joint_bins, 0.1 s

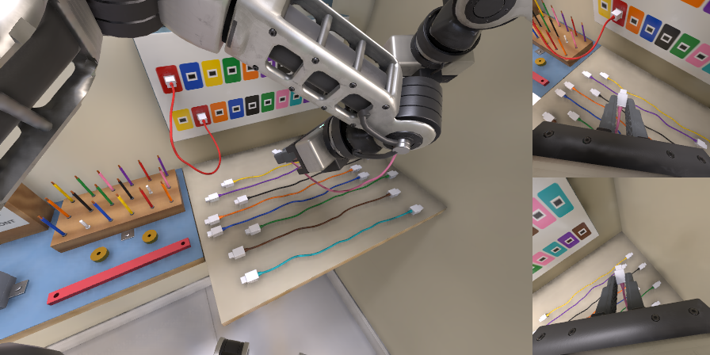R joints 123 41 -111 103 83 -65 57, 550 -157 220, 60 7 -80, 14 -99 2, 15. L joints 119 -10 -116 91 -86 102 -35, 431 23 143, 42 61 -67, 82 -57 -1, 15. Torso joints 370. Base. Head 9 46. Camera 120 12 395, 69 11 -71, 15 -99 0

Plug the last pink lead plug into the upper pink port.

126 125 133 117 137 129 110 0 127 129 126 118 120 121 111 0 128 128 128 128 128 128
